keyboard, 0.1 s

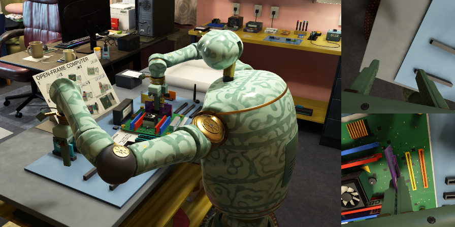R -51 686 1473, -1 100 0, 32 0 95, 1. L -285 591 908, 0 100 0, 32 0 95, 63. Base. Camera 1595, 1 44 90, 100 -2 0

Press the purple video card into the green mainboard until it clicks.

R> f4 x1
